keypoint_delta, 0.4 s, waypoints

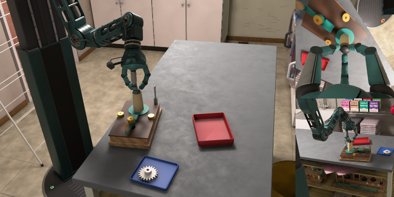R -87 588 1046, 0 100 0, 4 0 100, 25, tips 0 -23 152, 17 10 151, -17 10 151. Base. Camera 747, -4 52 85, 100 7 0

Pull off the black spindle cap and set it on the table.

R500505500500499495500499505t500500501i503502501m497502501 B500500500
